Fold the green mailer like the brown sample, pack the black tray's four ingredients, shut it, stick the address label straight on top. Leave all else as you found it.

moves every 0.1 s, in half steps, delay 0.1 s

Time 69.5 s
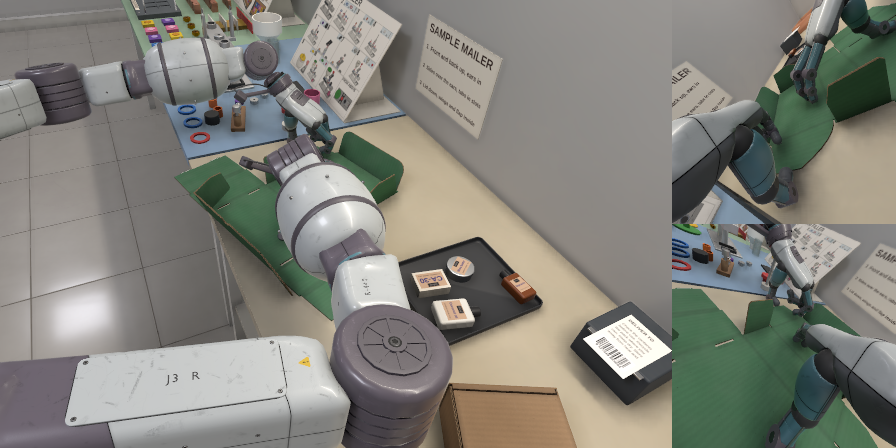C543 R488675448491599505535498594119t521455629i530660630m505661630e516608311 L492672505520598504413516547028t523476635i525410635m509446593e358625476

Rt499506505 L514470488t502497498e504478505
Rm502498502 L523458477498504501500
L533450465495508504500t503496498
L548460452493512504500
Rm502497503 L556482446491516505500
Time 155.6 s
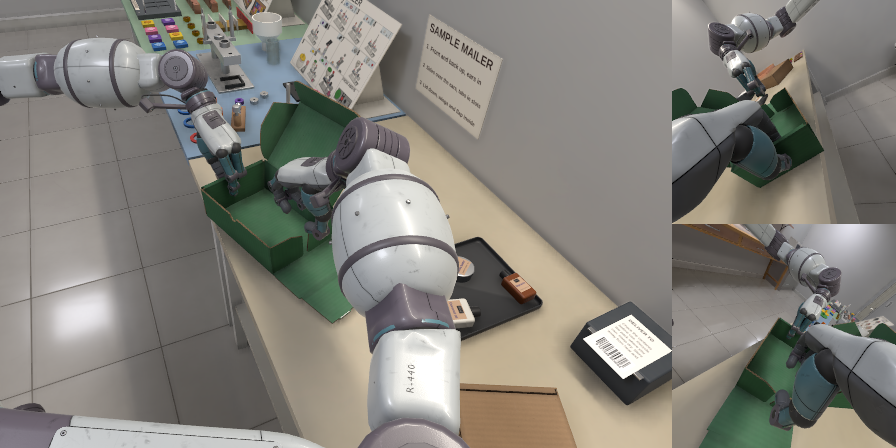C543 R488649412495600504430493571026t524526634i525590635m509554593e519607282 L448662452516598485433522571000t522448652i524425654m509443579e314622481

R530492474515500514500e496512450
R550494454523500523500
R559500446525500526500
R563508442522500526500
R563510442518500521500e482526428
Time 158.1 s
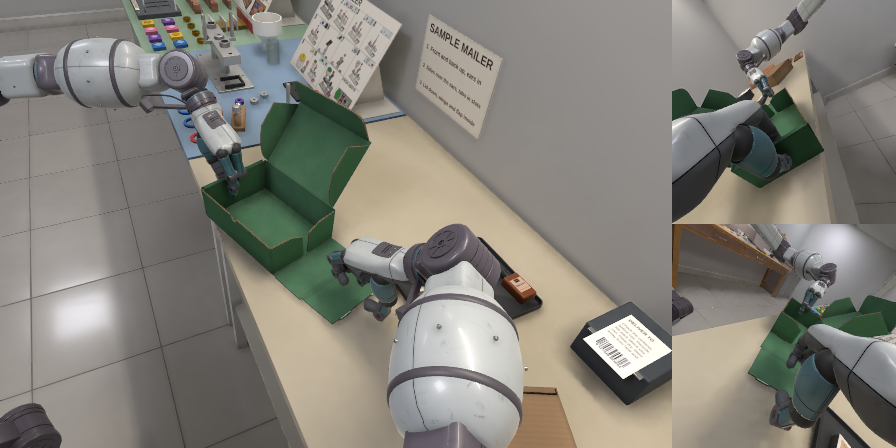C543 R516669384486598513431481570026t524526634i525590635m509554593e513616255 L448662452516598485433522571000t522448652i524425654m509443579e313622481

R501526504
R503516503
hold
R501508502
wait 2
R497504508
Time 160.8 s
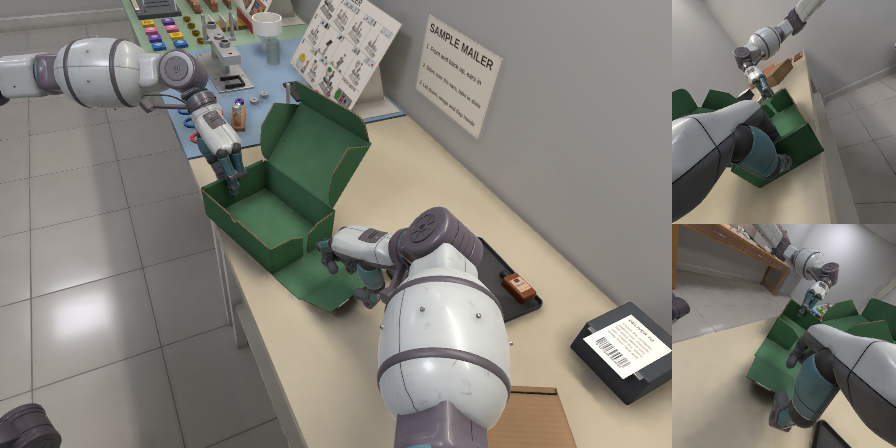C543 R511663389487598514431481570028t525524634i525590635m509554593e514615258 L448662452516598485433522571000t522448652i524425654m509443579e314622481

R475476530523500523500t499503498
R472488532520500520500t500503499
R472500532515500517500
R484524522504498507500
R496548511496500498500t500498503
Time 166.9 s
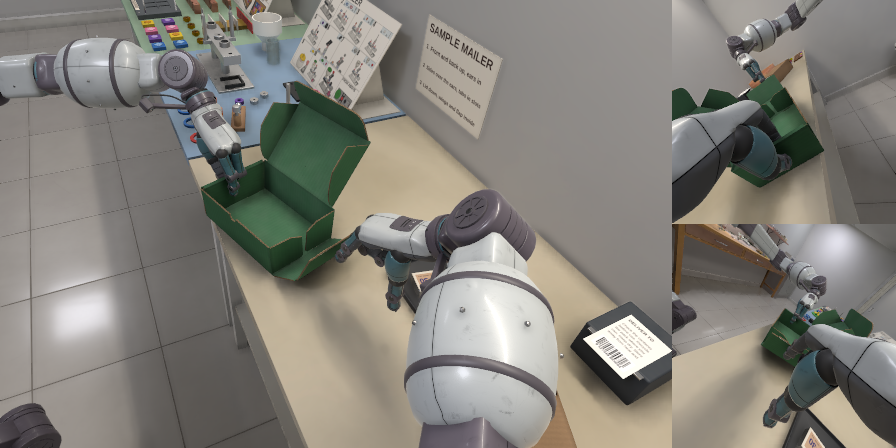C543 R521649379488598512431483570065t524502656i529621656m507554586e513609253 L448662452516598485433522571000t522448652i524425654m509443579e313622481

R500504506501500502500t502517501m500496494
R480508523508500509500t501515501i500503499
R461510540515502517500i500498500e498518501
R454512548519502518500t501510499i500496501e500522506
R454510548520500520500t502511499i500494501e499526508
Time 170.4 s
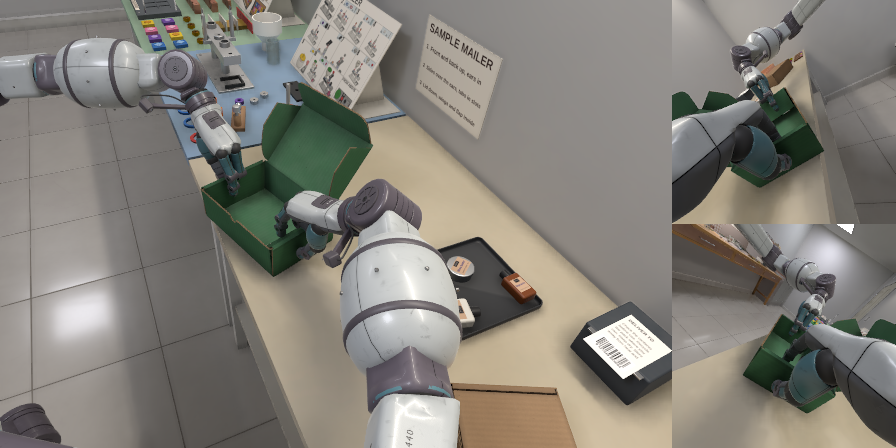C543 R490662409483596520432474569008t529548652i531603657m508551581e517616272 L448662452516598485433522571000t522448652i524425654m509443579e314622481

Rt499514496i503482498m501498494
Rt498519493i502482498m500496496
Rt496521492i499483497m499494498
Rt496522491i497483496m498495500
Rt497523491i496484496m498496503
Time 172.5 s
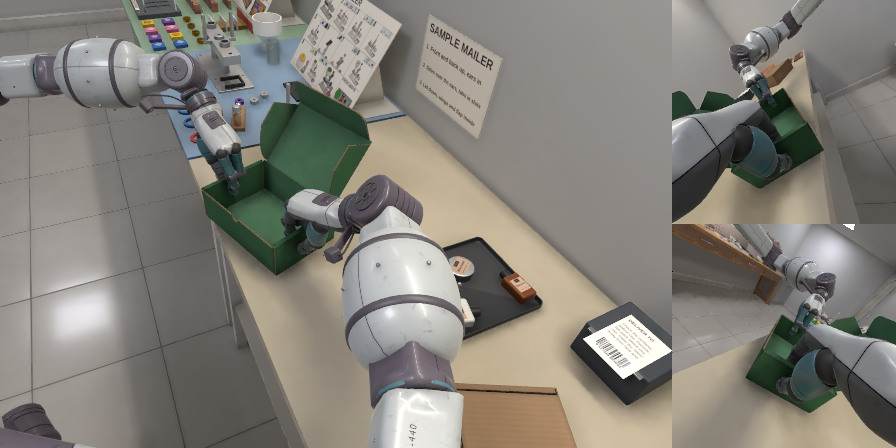C543 R490661408483597518432475569000t522553652i525577654m509557580e517615272 L448662452516598485433522571000t522448652i524425654m509443579e313622481

R500528503t502524490i502481494
R501534504t502522491i503483494
R501542504t502520491i503481493
R501548504t502520492i503482494
R501548504t502519493m500499499
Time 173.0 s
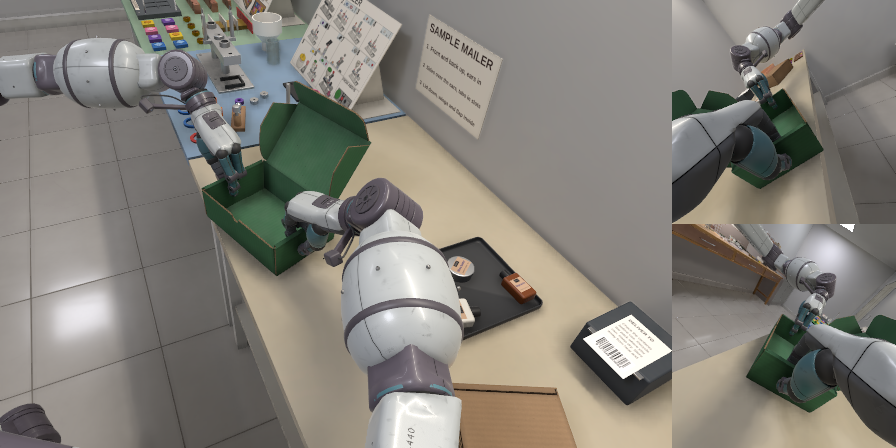C543 R490662408483597520432474569000t522553652i524577654m509557579e517616272 L448662452516598485432522570000t522448652i524425654m509443579e314622481

Rt502518493i502483494
hold
hold
R501552504t502514495i503486496
R501556504t502512496i502488496
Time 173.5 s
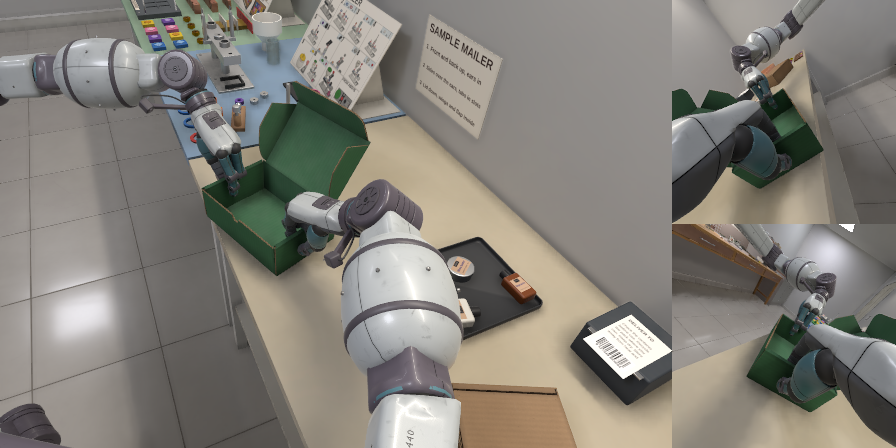C543 R490662408483597520432474569000t522554652i524577654m509558580e517616272 L448662452516598485432522570000t522448652i524425654m509443579e314622481

Rt501511497i501490497
R501556504t501509497i501490497
Ri501491497
Rt501508498i501492498
hold
Rt501507498
R501554504t501511496i501489497m500498500
R503538503t502521491i503479493m500497501 L501522502
R503522503t504528487i505472489e501496504 L501516502
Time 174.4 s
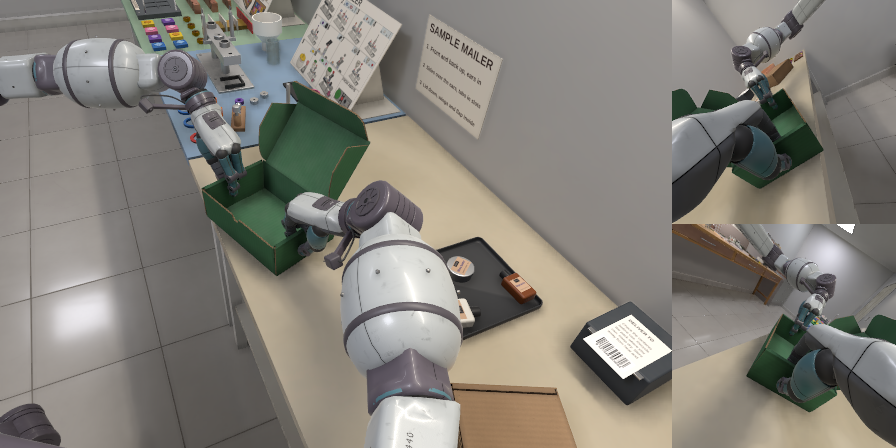C543 R490662408483596520432474569000t522554652i524578654m509558580e517616271 L448662452516598485432522570000t522448652i524425654m509443579e314622481

R503514503i505471488m500498499 L501508502
R501506502t504528486 L501502502
R501502502 L501496502
R506498500 L506492500
R534496494 L533494495
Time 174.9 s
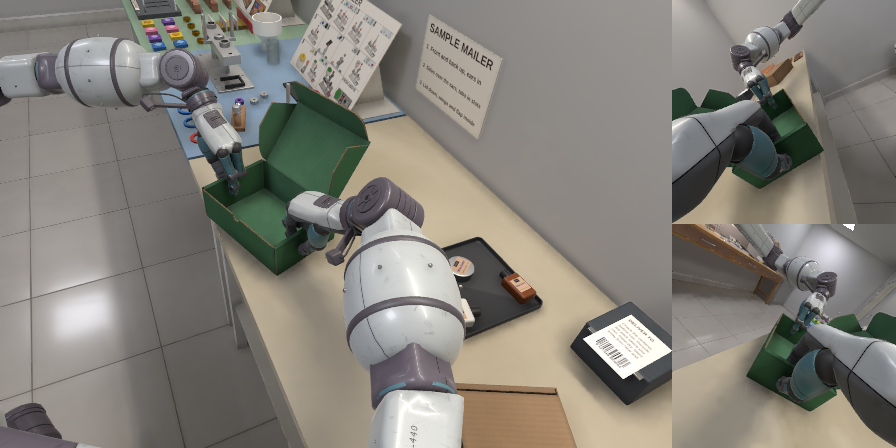C543 R491662408483597518432475569000t522555652i525578654m509556580e517615272 L448661452515598485432521570000t522448652i524425655m509444579e314622481

R565498489 L565498489
R583502486 L583502483e579504502
R578506485e500498500 L579504484
R546510492 L547510490
R514516498 L513514497
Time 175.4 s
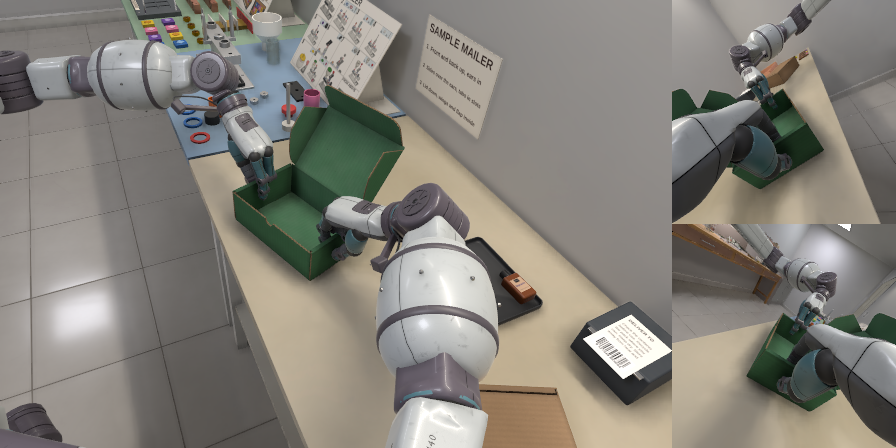C543 R508662405482597519433474569000t522555651i524578654m509556579e517615271 L466661449514598484432521570000t522448652i524425655m509444579e330622481

L497514500
R496514501498500501500
R498514501
hold
R498512501t503521491i503478492 Lt502477491i504524491
Rt501507498i501492498 L501506502t500492498i501508498
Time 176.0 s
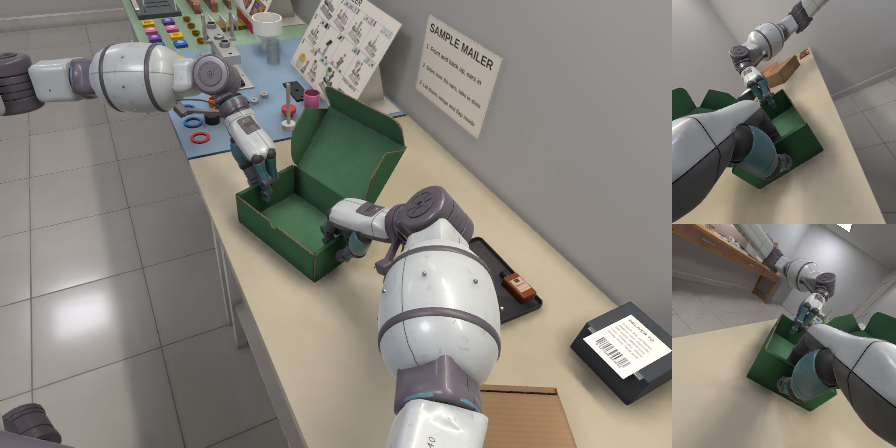C543 R508662405483597519432474569000t521554652i524578654m509556579e517615271 L466662448515598485432522570000t522448652i524424655m509444578e332623481

R498510501t500499500i500501500 Lt500501500i500499500
R498508501 L501504502
R498506501t500499500 Lt500501500
Ri500500499 L501502502i500500499
R498502501t500498500i500502500 L498500501t500503500i500498500
R498494501t500489500i499508500m500499504 L498490501t500510500i499493500m500502504
R497480500t501478500i498513500m500498507 L500476500t499519500i498489500m500501505
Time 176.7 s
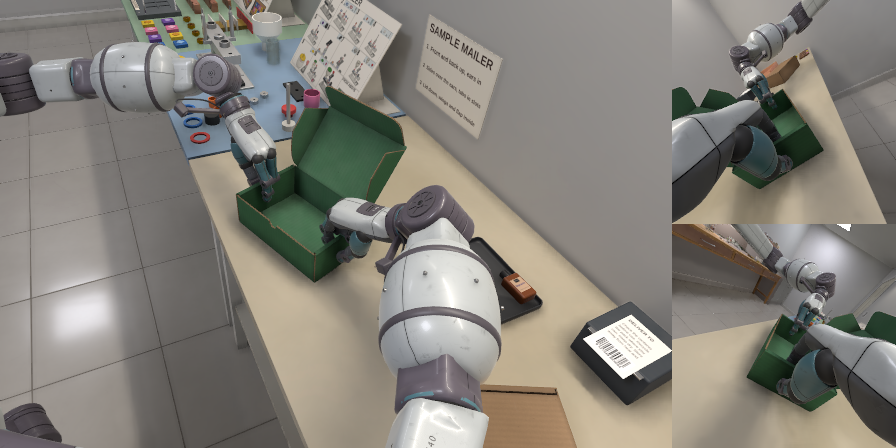C543 R508662405482597518433474569000t521551652i524581654m509556579e517615271 L466662449515598484432521570000t522452653i523421655m509444579e332623481

R495456497t501478501i498512500m500500508 L497454497t499518501i498488500m500500508
R495438494t500486501i498506500m500500508e503472495 L495440494i499493500m500500508
R493432492i499501501m500500506e503468495 L493434492t500506500i500498500m500500507
R493438492i500498500m500499504e502474493 L493440492i500501500m500501505
R495464497i500497500m500500502 L496464495i500502500m500500503
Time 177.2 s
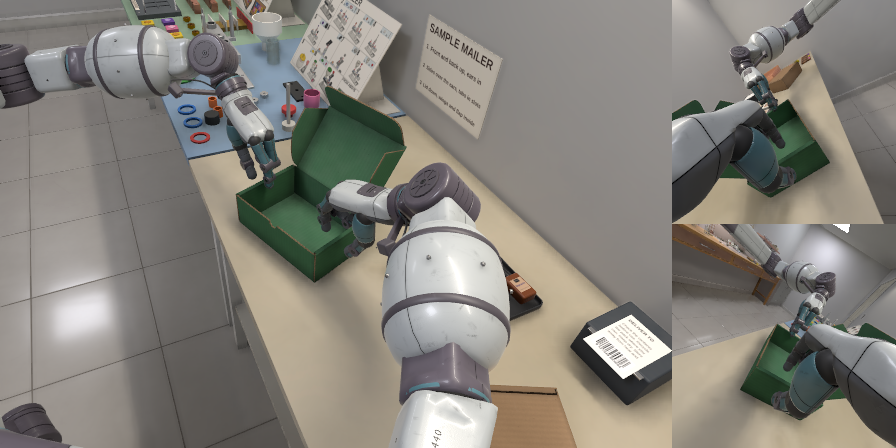C543 R507648404482597519433474569026t521528653i521594655m509554591e517609269 L465647447515598484432521570024t521471653i522409655m509445590e332617482

R498490501i500497500 L499488498i500503500m500500502
Ri500497500m500500501
Ri500497500 L501502502
hold
R499500498
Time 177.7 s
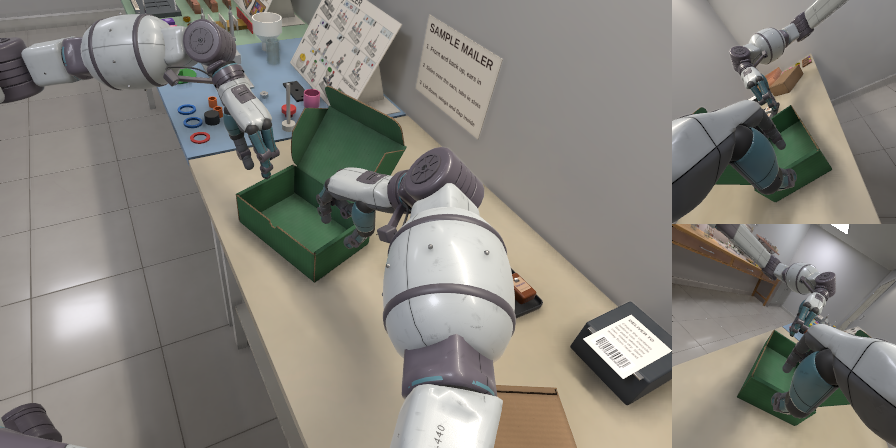C543 R507645404482597518433474569023t521528653i522590655m509554593e517609270 L465644447515598484432522570023t521472653i522412655m509446592e332616482

R499500498i500499500
R497498497
R497498497
hold
hold
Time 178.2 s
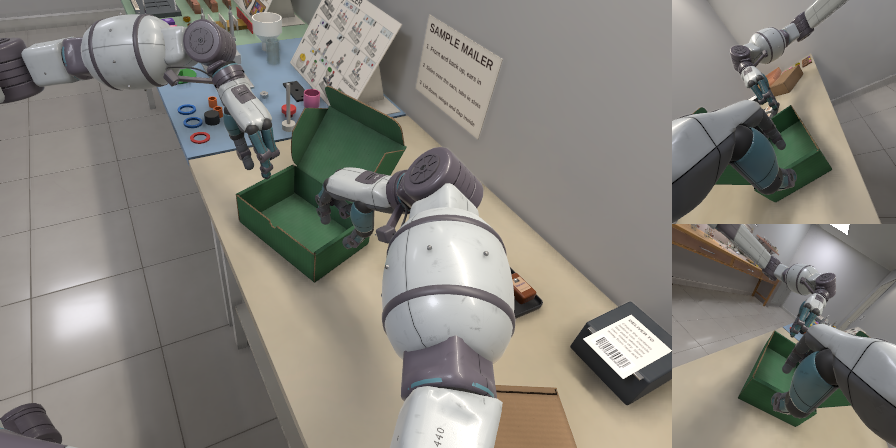C543 R506645403482597518433474569023t521528653i522589655m509554593e517608269 L465644447515598484432522570023t521472653i522412655m509446592e332616482

hold
Rt500499500i500502500m500500501
Rt500490502i501512502m499499512
Rt500476502i503524502m498516540
Rt500469500i506533499m497551556
Rt500470497i504524498m498567546
Rt500480497i505516497m499552520
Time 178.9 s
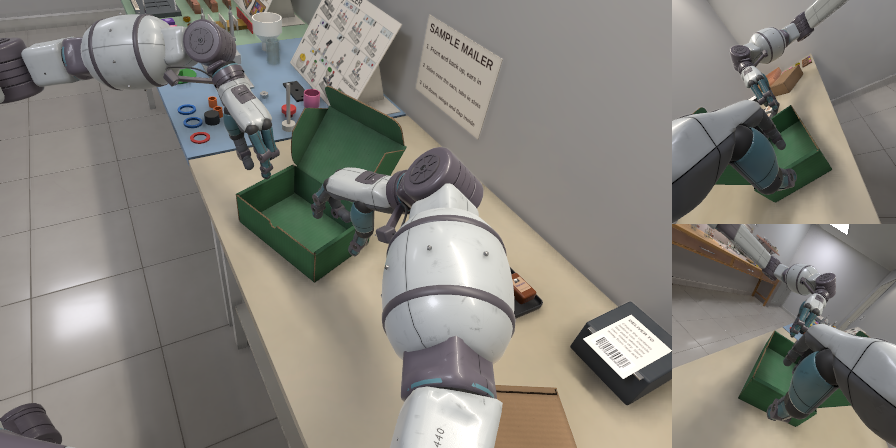C543 R506645403482597518433474569080t521501655i526619656m506584645e517608269 L465644447515598484432522570023t521472653i522412655m509446592e332616482

Ri503507498m500527502
Rm500515499
hold
Rm500505500
hold
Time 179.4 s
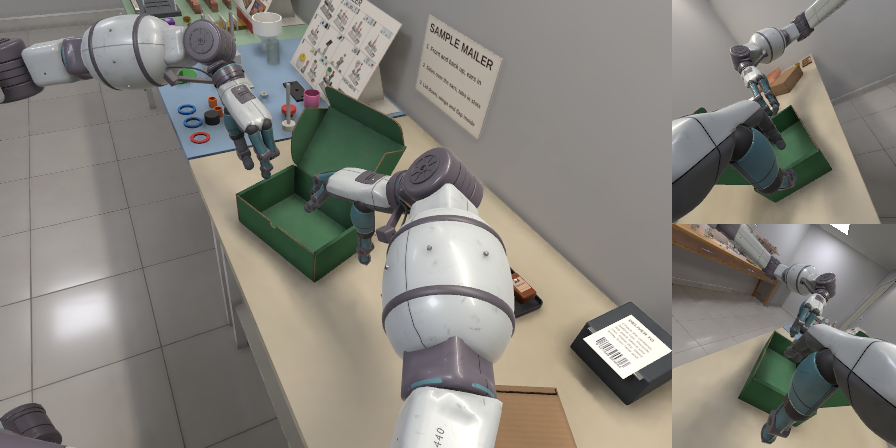C543 R506645403482597518433474569119t521487652i530625655m505629654e517608269 L465644447515598484432522570023t521472653i522412655m509446592e332616482

hold
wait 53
R514498495492498488500t500506501i500502499m500499500 L481490524504490505500e474480504
R530496492485498476500t500510501i500499499m500495500 L463482549506478510500e454468506
R537490491483498475500t500512501i500496499m500492500 L451476559508474512500e446462505
R543492489483500478500t500511501i500495499m500490500 L452480558508474512500e449466502
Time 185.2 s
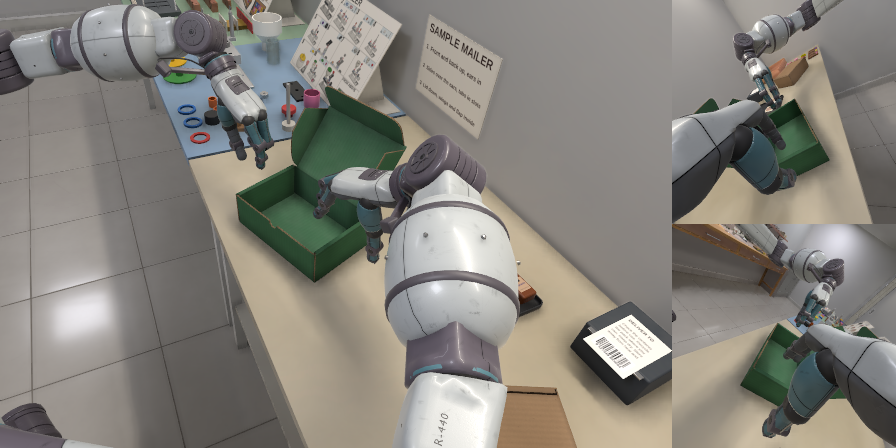C543 R511644402492599511430486570109t521494653i530621656m506627654e518605271 L459642454511599489424516564023t521472653i522412655m509446592e327613483

R560496487487506482500t500506500i500495498m500489500 L457478557508474512500e453468501
R576498487492510488500t500506500i500494499m500489500 L458480555508476512500e457470500
R586502486496514495500t500505500m500495500 L457480557511474512500e459470499
R591500489499516498500i500494500m500495500 L460480554509476511500e463474498
R594500495500516497500t500504500i500497500m500499500 L474488534504486507500
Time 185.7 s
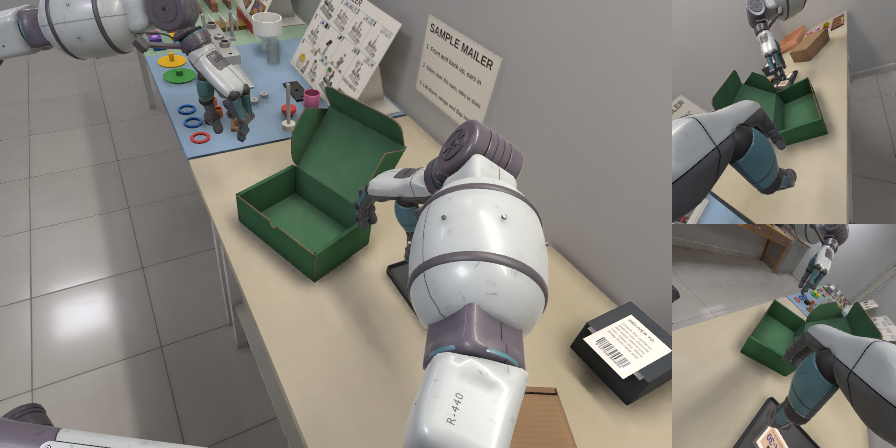C543 R533644397503600503436500577086t521506653i530612654m506613654e518600273 L446636471501600499409502542023t521472653i522412655m509446592e312603483

R596504503500516497500t500511500i500494501m500496500
R597508513500514500500t500501500i500499500m500498500e503496537 L500502500501500502500
R594514519500510500500t500497500
R582520521500512497500
R569532522500514497500 L500500500
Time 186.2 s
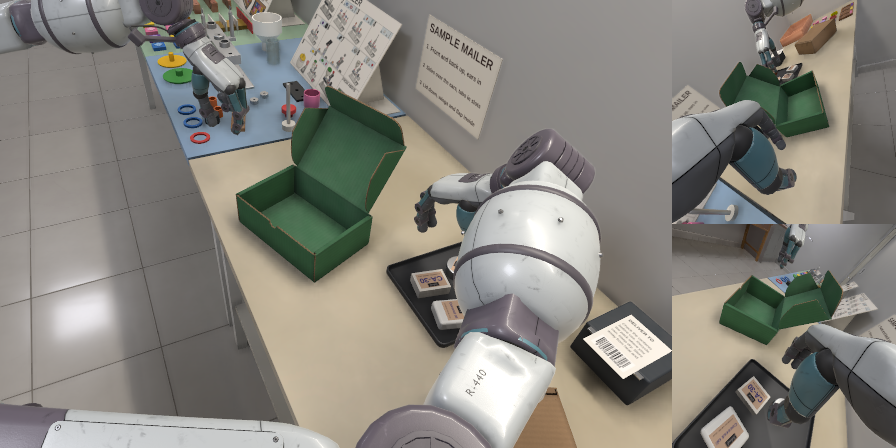C543 R557646400503600502445500583081t521508653i530609655m506610654e519600281 L444636473500600500408500540023t521472653i522412655m509446592e311602483

R554550516500516497500
R537562512500516497500e498516510
R519544507502512499500e499510498
Re500504497
hold
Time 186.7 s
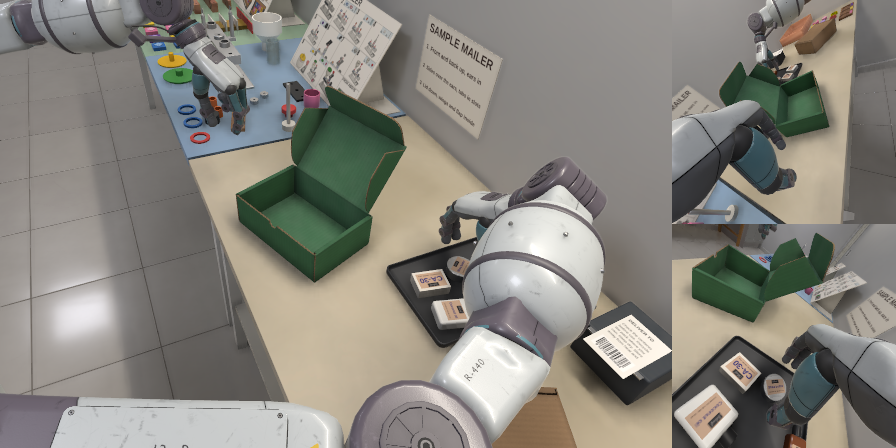C543 R568657403504600502456500590082t521507653i530609654m506610654e519604288 L444636473500600500409500540023t521472653i522412655m509446592e312602483

hold
hold
hold
R503502500
hold
hold
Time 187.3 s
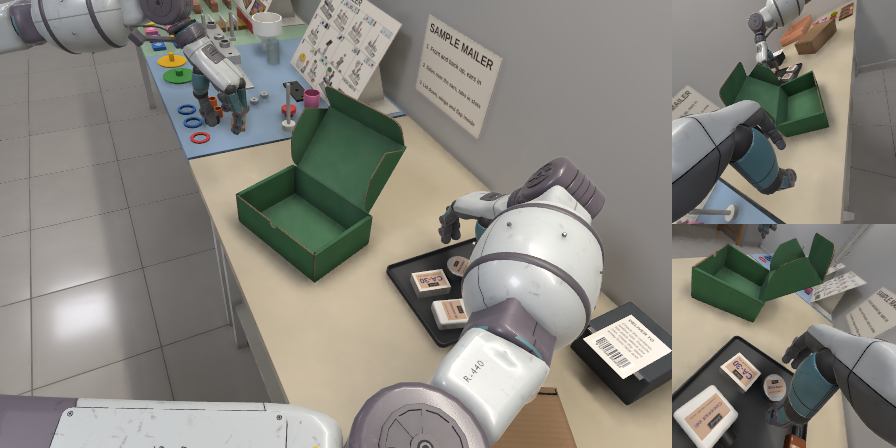C543 R568657403504600502456500590082t521507653i530609654m506610654e519604288 L444636473500600500409500540023t521472653i522412655m509446592e312602483

hold
R498522501t500503500i500496500m500496500
R500542500t500507500i500492500m500493500
R500544500t500510500i500490500m500490500
R500530500t500510500i500495500m500495500
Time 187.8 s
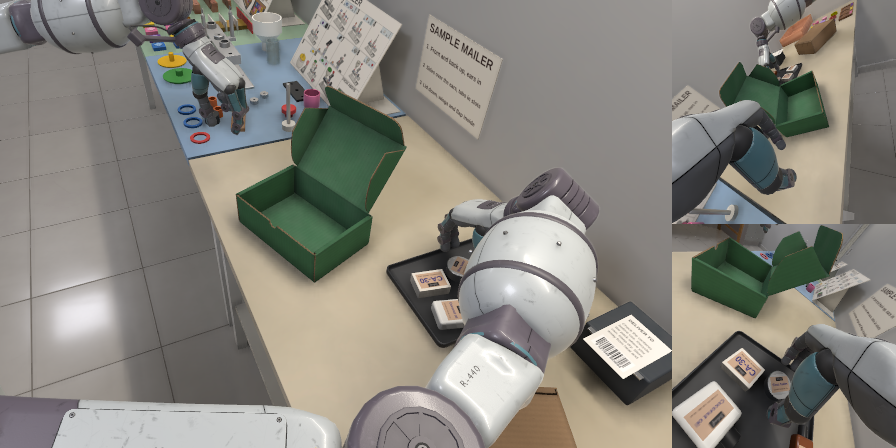C543 R568663403504600502456500590072t521511653i529604654m506604654e519607288 L444636473500600500409500540023t521472653i522412655m509446592e312602483

R498516501t500504500i500495500m500495500
R500506500t500503500i500496500m500496500
Rt500501500i500498500m500499500
Rt500511499i500493500m500496500
Rt500501500i500499500m500499500
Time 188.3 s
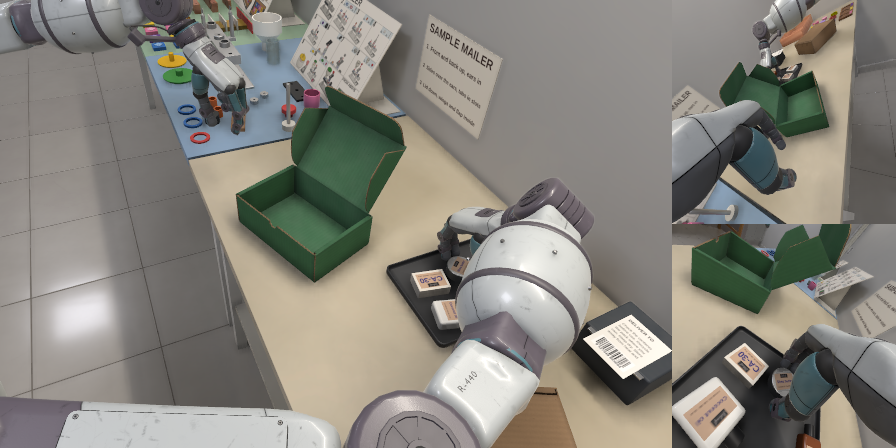C543 R568666403504600502456500590058t522519653i529597654m506598654e519609288 L444636473500600500409500540023t521472653i522412655m509446592e312602483

Rt500506500i500496500m500497500
Rt500496500i500503500m500501500
hold
Rm500501500
hold
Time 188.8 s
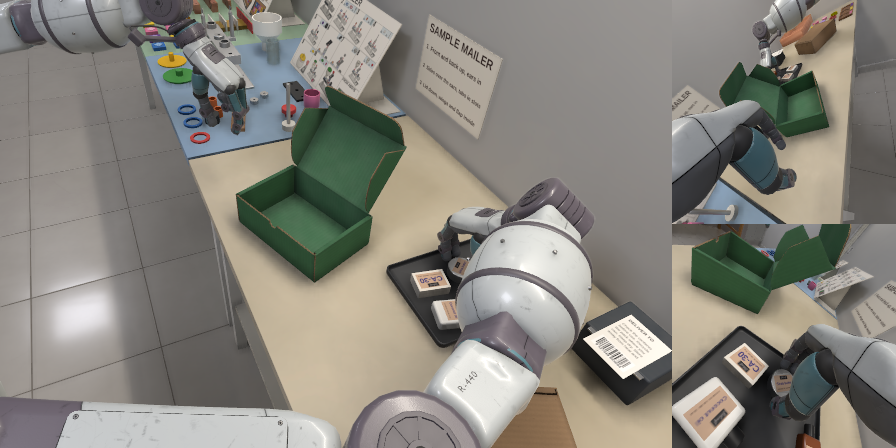C543 R568666403504600502456500590055t521521653i529596655m506597654e519609288 L444636473500600500409500540023t521472653i522412655m509446592e312602483

R500504500t500504500i500496500m500496500
R500510500t500505500i500495500m500495500
R500510500t500505500i500495500m500495500
R500506500t500504500i500495500m500495500
Rt500501500i500499500m500499500
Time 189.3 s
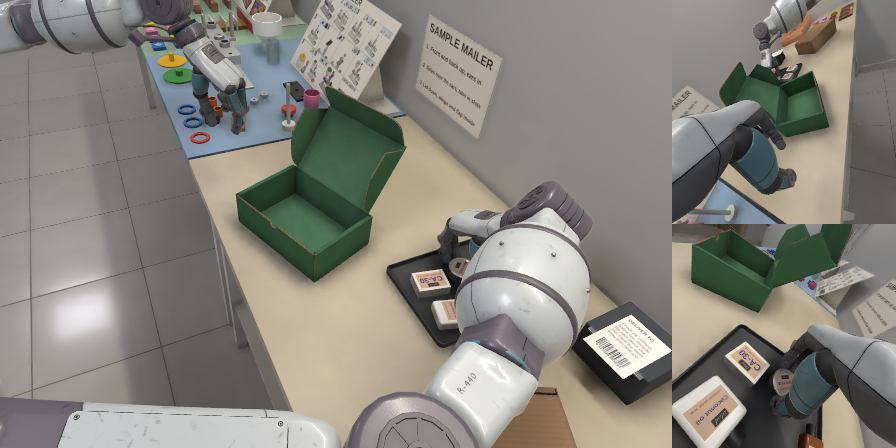C543 R568667403504600503456500590047t522523653i529591655m506591655e519610288 L444636473500600500409500540023t521472653i522412655m509446592e312602483

Rt500505499i500497499
Rt501510498i500495499m500498499
Rt501511498i500494499m500497499
Rt501511499i500492499m500496499
hold
R500498500
R500490500i500493499
R500476500
R500460500e502476499
R500456500
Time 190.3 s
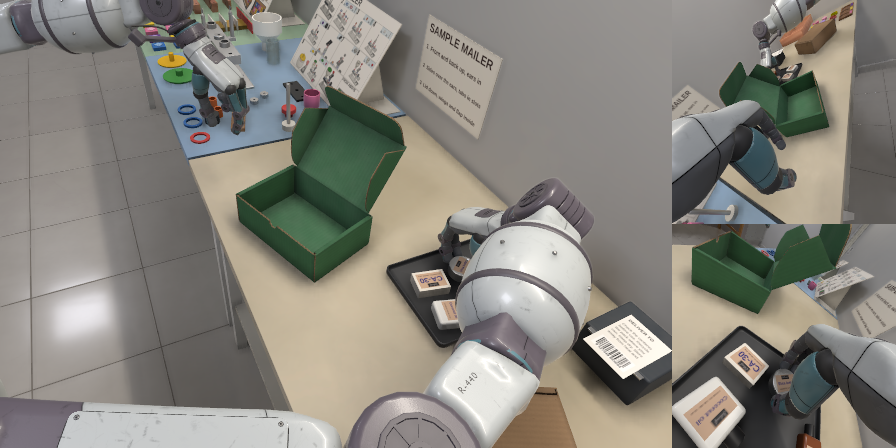C543 R568665403504600502456500590046t522525653i530591654m506591654e519609288 L444636473500600500409500540023t521472653i522412655m509446592e312602483

R500462500
R500478500
hold
hold
R500500500
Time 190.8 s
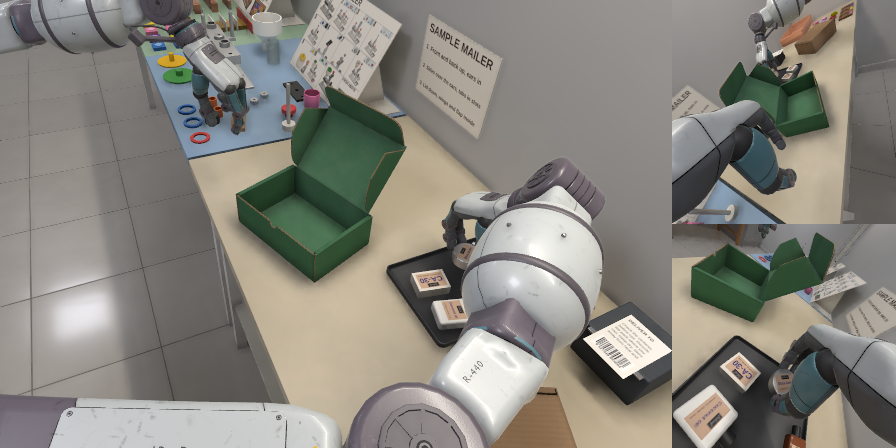C543 R568657403504600502456500590046t522525653i530591654m506591654e519605288 L444636473500600500409500540023t521472653i522412655m509446592e312602483

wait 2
R479464494500490500500
R455432489499480498500
R433434481499482498500e501474465
R414460477498486501500e499482450
R404482478500488503500e497494445
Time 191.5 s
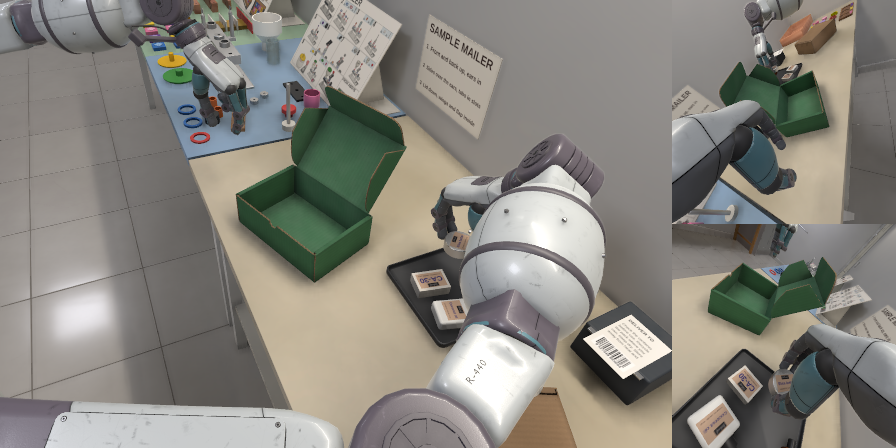C543 R557646400505600502446501584046t522525653i530591654m506591654e519600281 L444636473500600499409500540023t521472653i522412655m509446592e312602483

R400488484501488502500e496496450
R398494493498488501500
R396496503498486501500
R396500514500484503500
R399502522500484503500e501500510
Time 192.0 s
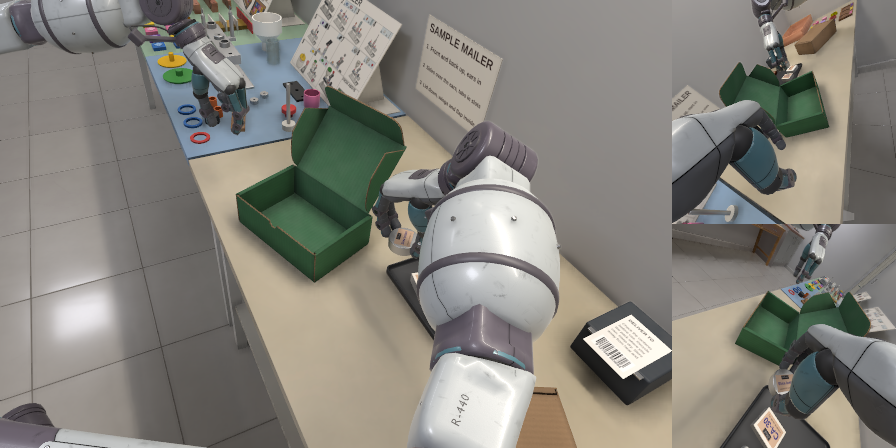C543 R532644398505600503437501578046t522525653i530591654m506591654e518600273 L444635473500600500409500540023t521472653i522412655m509446592e312602483

R407502536500486503500e502496527
R414500551501490502500e504498544
R422504566e505502560
R427504575e503500564
R430504578e501498571
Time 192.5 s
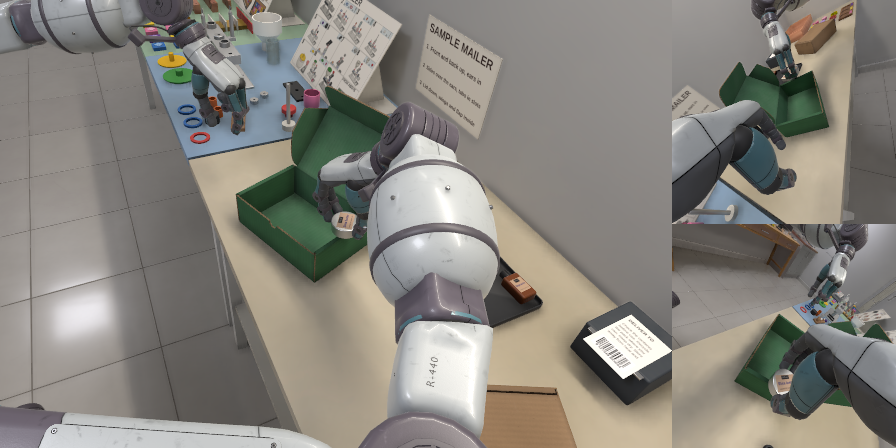C543 R505644412504600503429501571046t522525653i530591654m506591654e519600285 L444636473500600500409500540023t521472653i522412655m509446592e312602483

R430502578e498498574
R438506575e496500575
R450514573e494504572
R480530571e491514566
R506542564e490518559
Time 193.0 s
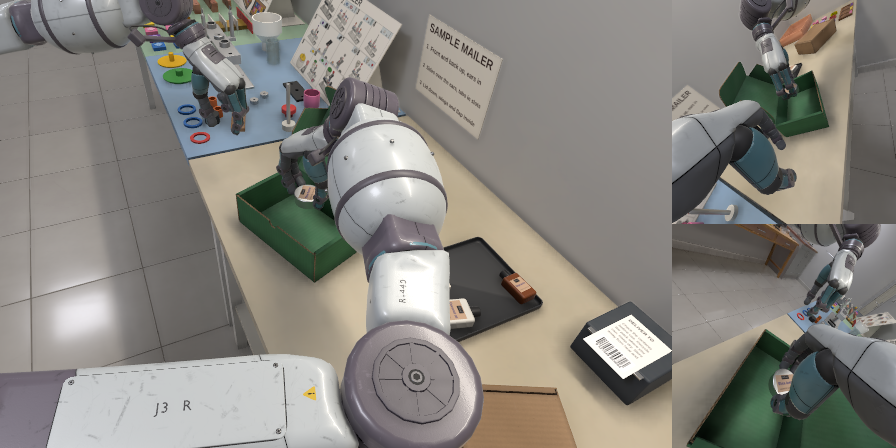C543 R490646430504600503430501571046t522525653i530591654m506591654e518600302 L444636473500600500409500540023t521472653i522412655m509446592e312603483

R514556546
R511562528
R506564510
R501560502
R500548500e499518498
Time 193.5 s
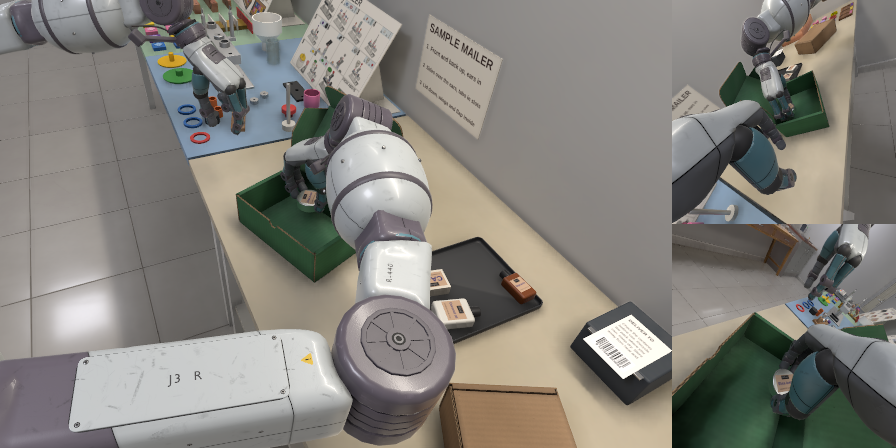C543 R491661441503600503430500571046t522525653i530591654m506591654e516607312 L444636473500600500409500540023t521472653i522412655m509446592e312602483

R500534500
R502516499
L500500500
hold
R500508500
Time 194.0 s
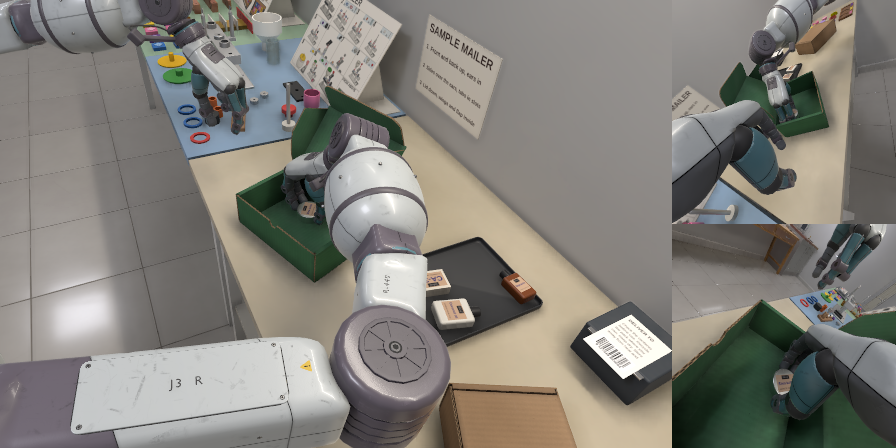C543 R491668441504600504430500571046t522525653i530591654m506591654e516610312 L444635473500600500409500540023t521472653i522412655m509446592e312602483

Rt500508499i500495500m500497500
R502504499t500503500i500498500m500499500
R502502499t500499500i500501500m500501500
hold
R500502500t500499500i500501500m500501500
R500490500t500499500i500501500m500501500
R500476500t500497500i500503500m500503500
R500452500t500493500i500507500m500507500
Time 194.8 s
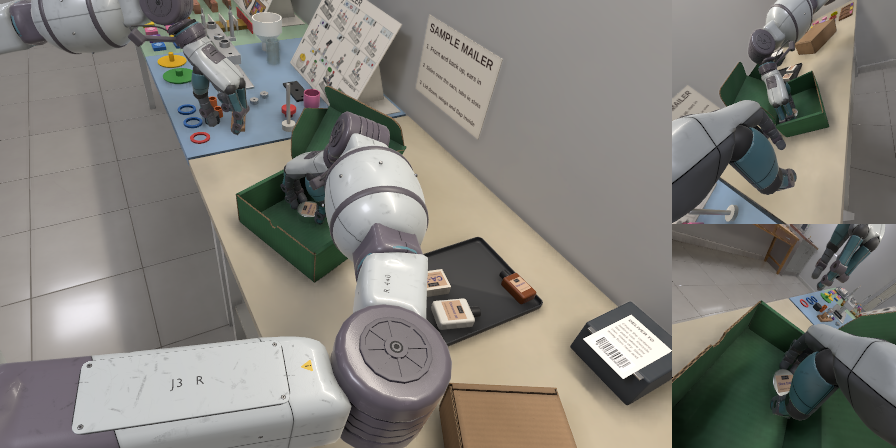C543 R492666441504600504430500571050t521523653i530593655m505593654e516610312 L444636473500600500409500540023t521472653i522412655m509446592e312602483

R499436496t500491500i500509500m500509500e503464497
R492436485t500490500i500511500m500511500
R485448473t500489500i500511500m500511500
R482456468t500489500i500511500m500511500
R490458464t500489500i500510500m500510500
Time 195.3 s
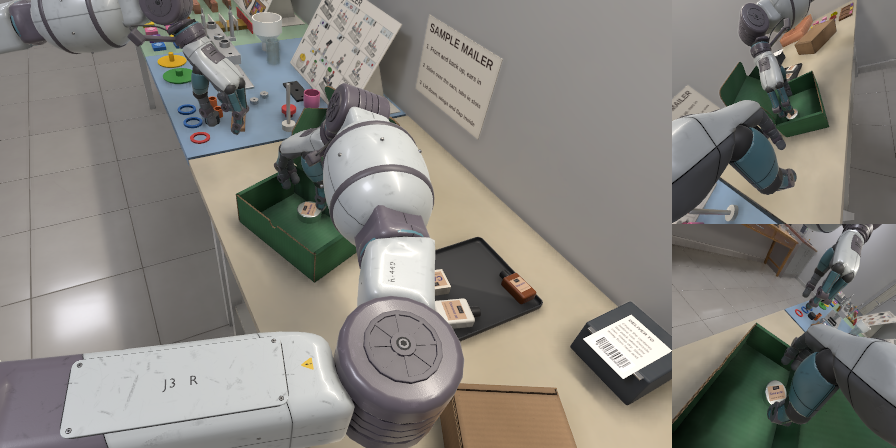C543 R489651438504600504430500571079t521509653i530608655m505608655e517603309 L444636473500600499409500540023t521472653i522412655m509446592e312602483

R519470446502500499500e508484445
R553486424503500497500e510492420
R570492412503500497500e507500408
R571496411503500497500e503504412
R569492415503500497500e499500411
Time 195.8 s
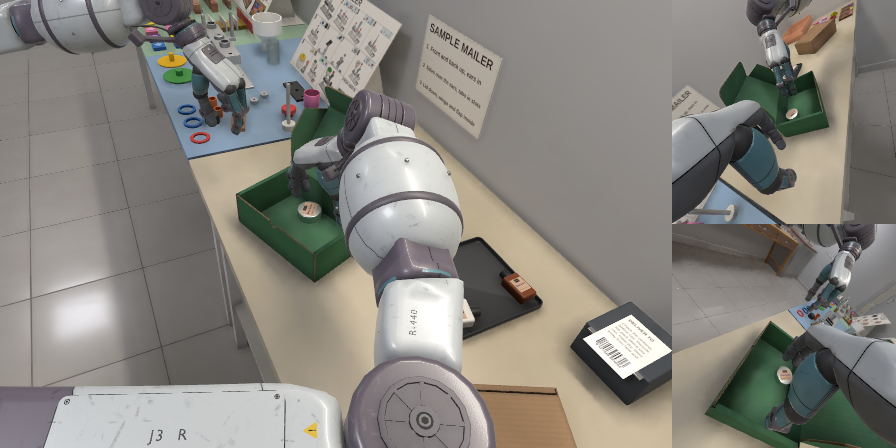C543 R500645419506600507430500571096t521500653i530616655m505616654e519600292 L444636473500600500409500540023t521472653i522412655m509446592e312603483

R566494418502502496500e496500416
R561494430502506496500e494498426
R553496445502514496500
R540496467502524499500
R528498486500530500500
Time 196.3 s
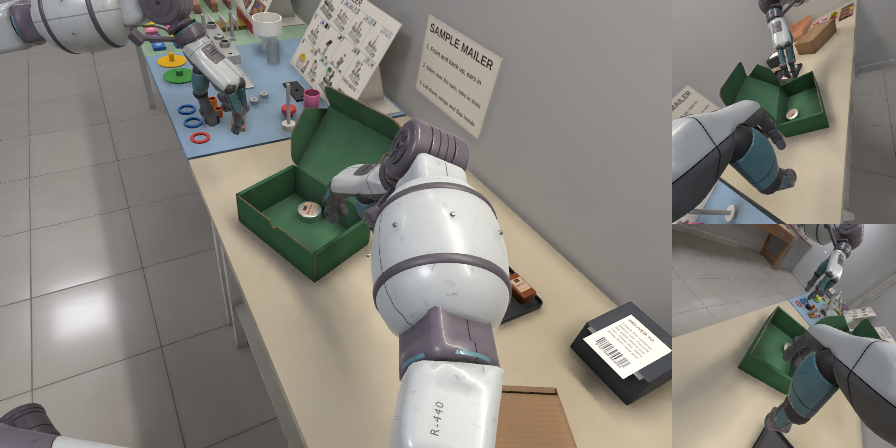C543 R517644400510599509438500578096t521500653i530616655m505616654e517600268 L444635473500600500409500540023t521472653i522412655m509446592e312602483

R523500496500534500500
R521500497500536500500
R521500497500538500500e496486480
R523500499500538500500e497486484
R521500500502536499500e497488484
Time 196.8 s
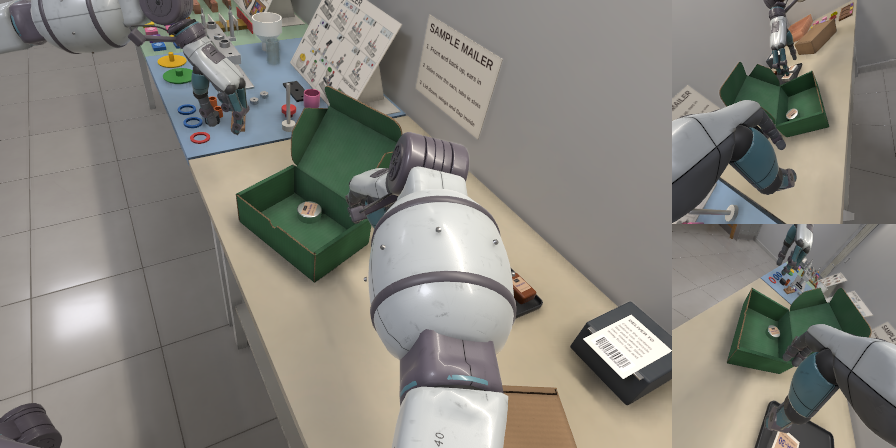C543 R523644399512599505465500594096t521500653i530616655m505616654e517598263 L444635473500600500409500540023t521472653i522412655m509446592e312602483

R521500497502536499500
R523498499502538499500
R521500497500538500500
R521500497500536500500
R521500500499536498500
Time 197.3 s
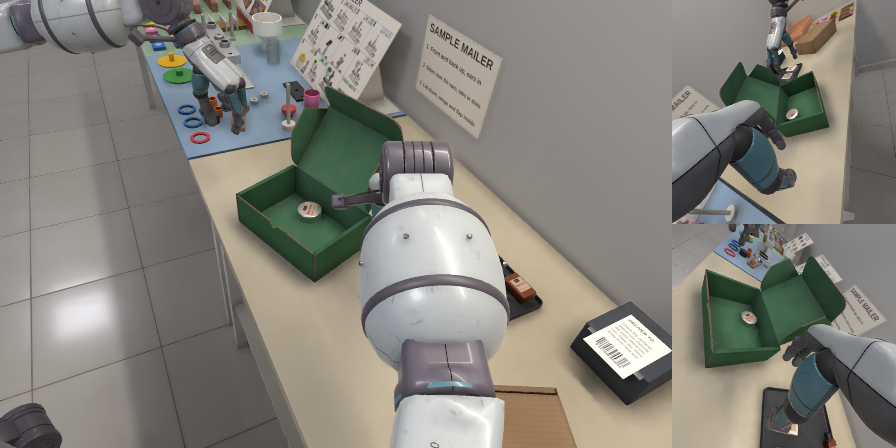C543 R529644399513599500499500600096t521500653i530616655m505616654e516596260 L444635473500600500409500540023t521472653i522412655m509446592e312602483

R521500500500536497500
R521498500502536499500e500490500
R521500497500538500500
R521500497500538500500
R523500499500536500500
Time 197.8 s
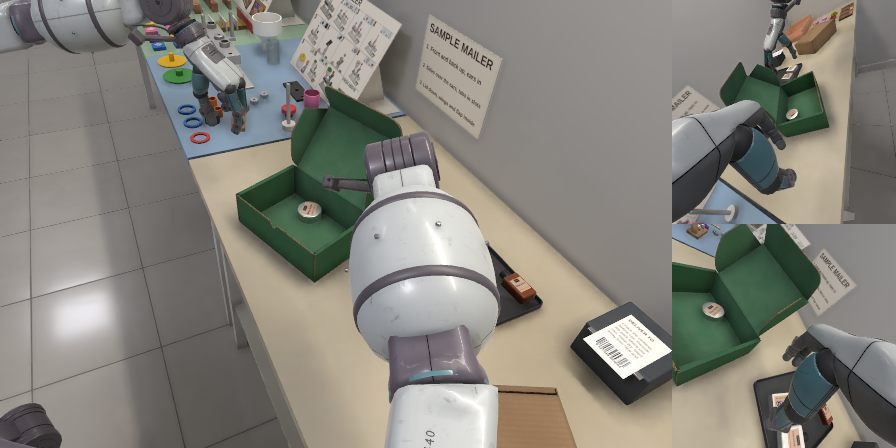C543 R535644398512599495534500594096t521500653i530616655m505616654e516594261 L444635473500600500409500540023t521472653i522412655m509446592e312602483

R523500499500536497500
R520500498500536497500
R520502498500536500500e504492523
R520502498500538500500e504490523
R519504497499538498500
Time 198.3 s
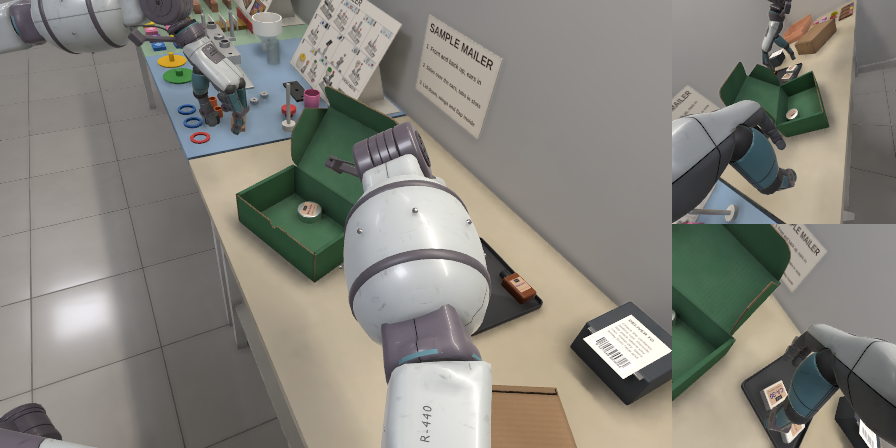C543 R541644397509599491567500574096t521500653i530616655m505616654e517593267 L444636473500600500409500540023t521472653i522412655m509446592e312602483

R516504497499536498500
R514506498500536500500
R514506498500536500500
R514508498499536498500
R519516497499536498500e503498534
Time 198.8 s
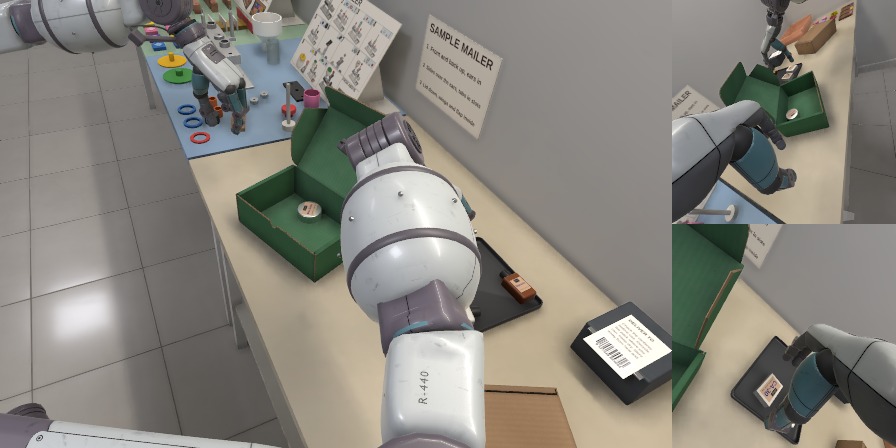C543 R545645396506599489587500549096t521500653i530616655m505616654e518594272 L444636473500600500409500540023t521472653i522412655m509446592e312602483

R521528497499532498500e502500527
R527548495500528500500e503514524
R530564492500524500500e502524517
R520546493
R506514498499504498500
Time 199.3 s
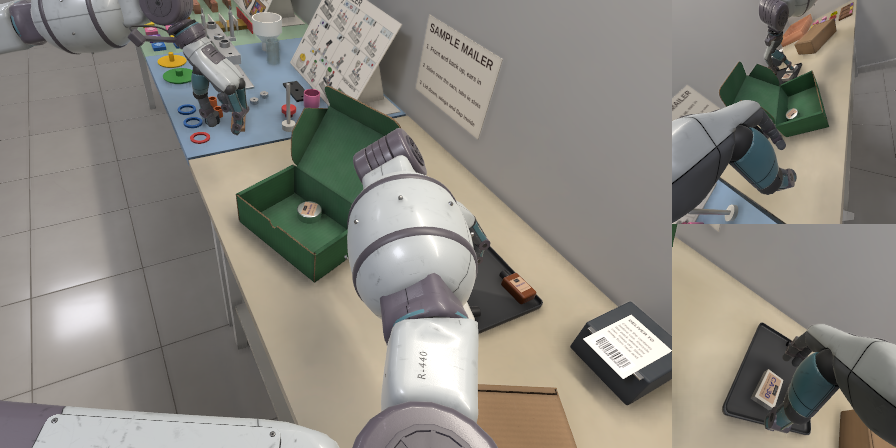C543 R552657395503599487597500524096t521500653i530616655m505616654e519597279 L444636473500600500409500540023t521472653i522412655m509446592e312602483

R499500498
hold
hold
hold
R492522507t500503500i500497500m500497500
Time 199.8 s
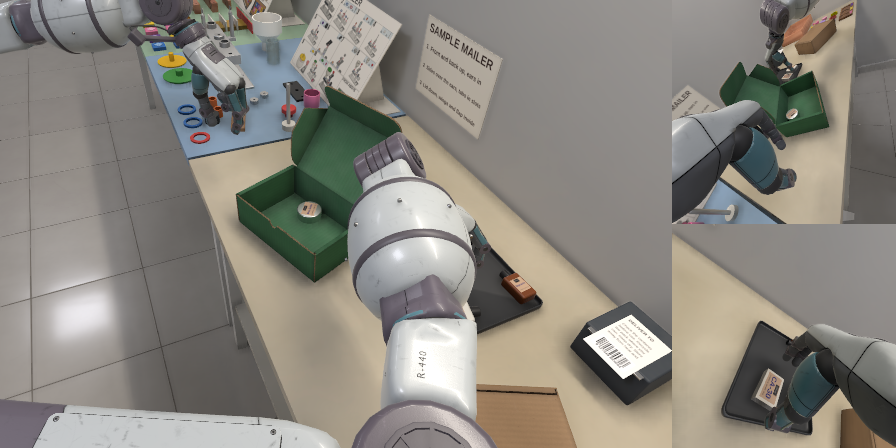C543 R552657395503599487597500523096t521500653i530616655m505616654e519597280 L444636473500600500409500540023t521472653i522412655m509446592e312602483

R484540512500502500500t500506500i500494500m500493500
R487542509t500509500i500491500m500490500
R495530504t500504500i500496500m500495500
R500518500t500504500i500496500m500495500
Rt500504500i500497500
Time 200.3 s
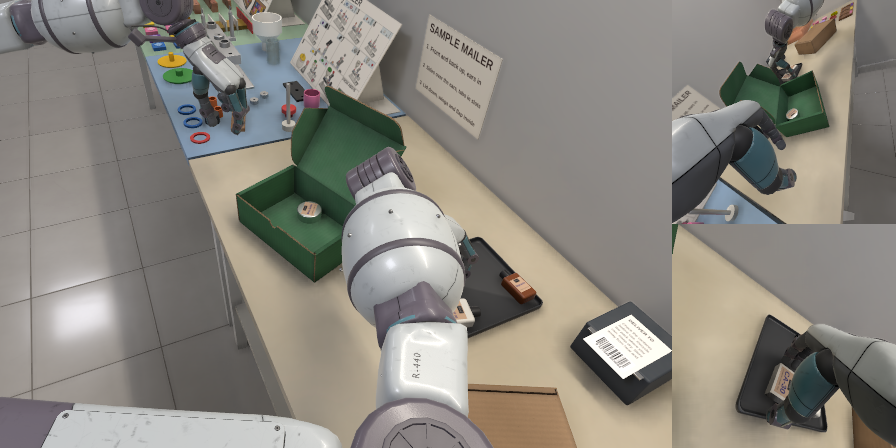C543 R550666396503599486597500523080t521507653i530608655m505608655e519601282 L444636473500600500409500540023t521472653i522412655m509446592e312602483

hold
Rt500501500i500499500
Rt500504500i500498500m500499500
Rt500510500i500493500m500496500
Rt501512500i500492500m500495500
